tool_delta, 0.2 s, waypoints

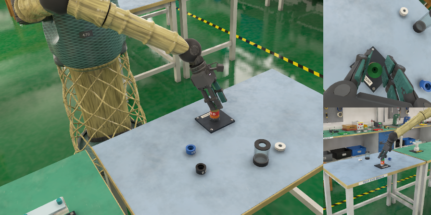R 144 757 1051, 41 89 -22, -47 0 -88, 34. Base. Camera 852, -6 59 81, 100 9 0

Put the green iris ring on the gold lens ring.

R499500501499500500526
